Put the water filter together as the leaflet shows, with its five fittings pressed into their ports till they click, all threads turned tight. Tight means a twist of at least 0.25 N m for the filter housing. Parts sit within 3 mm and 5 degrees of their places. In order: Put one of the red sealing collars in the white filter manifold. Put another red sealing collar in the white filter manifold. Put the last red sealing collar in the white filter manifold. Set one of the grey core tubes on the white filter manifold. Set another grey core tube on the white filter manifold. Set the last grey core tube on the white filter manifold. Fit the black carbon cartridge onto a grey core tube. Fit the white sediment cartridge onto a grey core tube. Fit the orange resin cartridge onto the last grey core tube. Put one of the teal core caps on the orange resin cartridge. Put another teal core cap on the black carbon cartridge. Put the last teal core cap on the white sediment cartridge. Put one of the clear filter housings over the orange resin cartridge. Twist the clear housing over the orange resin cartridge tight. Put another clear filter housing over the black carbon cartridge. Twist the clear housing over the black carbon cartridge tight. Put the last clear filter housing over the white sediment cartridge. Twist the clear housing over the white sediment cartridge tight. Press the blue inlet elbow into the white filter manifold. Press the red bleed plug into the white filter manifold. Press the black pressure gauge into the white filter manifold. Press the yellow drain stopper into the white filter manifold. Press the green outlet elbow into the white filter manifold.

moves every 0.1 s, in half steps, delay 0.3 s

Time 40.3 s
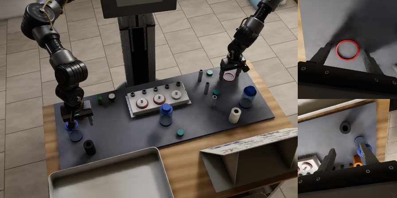C554 R432757405500600500403500474062e404668457 L601798500500600500403500474080e638692533

L500500500500500500460
L500500500500500500460
L500500500500500500490
L500500500500500500490
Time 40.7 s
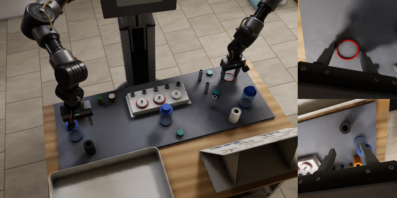C554 R432757405500600500403500474062e404668457 L601798500500600500403500474058e638692533

L499500502500500500490
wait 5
L496468498
L490436493
L472410483
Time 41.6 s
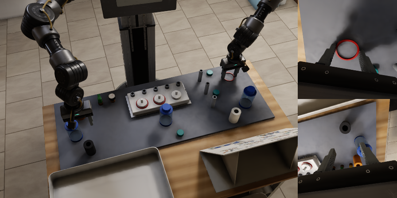C554 R432757405500600500403500474062e404668457 L601798501500600500403500474058e638692533

L451406476
L428414466e466450433
L411430454503500499500e453450409
L400452449e434462392
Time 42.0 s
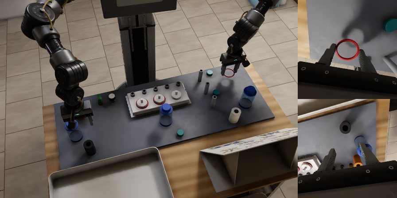C554 R432757405500600500403500474062e404668457 L596784498500600499403499474058e638685532

R498500499 L394466447e425474393
L392480448e420486399
L392488448e413490405
L391498445e409498410
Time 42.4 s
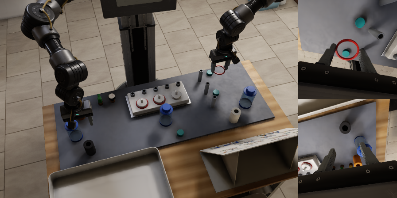C554 R432757405500600500403500474062e404668457 L578773489500600500403501474058e626677513

L389502445e404500416
L391512445
L392516448
L395518450
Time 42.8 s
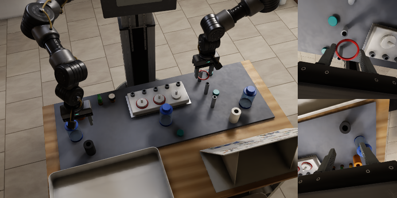C554 R432757405500600500403500474062e404668457 L560772480500600501403500474058e613676499

L405522454
L428522464
L453518477
L479512489
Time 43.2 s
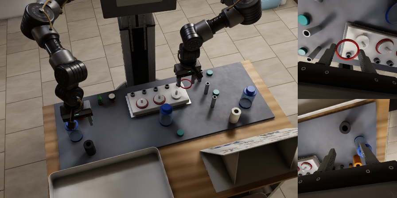C554 R431757405500600500403500474062e404668457 L537776469500600501403501474058e589680483

hold
L500500500
hold
hold
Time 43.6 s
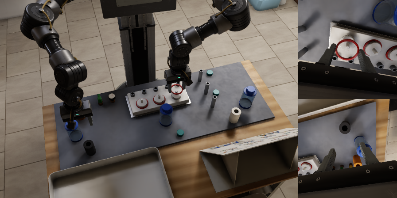C554 R431757405500600500403500474062e404668457 L530778465500600500403500474058e583683481

L500518500
L501536498
L500544500e491528496
L500536500e493522497
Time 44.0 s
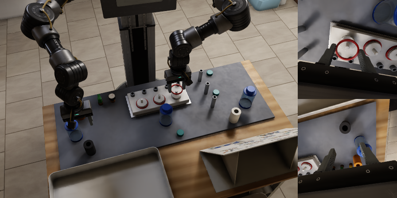C554 R431757405500600500403500474062e404668457 L530778466500600500403500474058e583683481

L500528500e496516500
L500522500
L500518500
L501520503
